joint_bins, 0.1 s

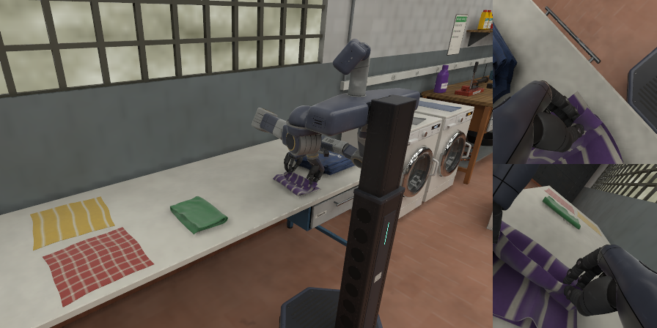R joints 50 39 -57 64 94 -85 -89, 491 -164 847, 4 42 -90, 10 90 43, 0, tips 20 44 122, 26 57 126, 4 55 125, -12 49 122, -27 52 109. L joints -17 87 -115 77 94 -53 -3, 321 -147 848, 5 42 -91, 10 90 42, 0, tips 15 -43 123, 18 -58 126, 3 -55 125, -13 -50 122, -27 -51 110. Torso joints 599. Base. Camera -674 1063 1611, 72 -57 -40, -62 -79 0

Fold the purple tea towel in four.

128 128 128 128 128 128 128 0 128 128 128 128 128 128 128 128 128 128 128 128 128 128 128 128 128 128 128 128 128 128 0 128 128 128 128 128 128 128 128 128 128 128 128 128 128 128 128 128 128 128
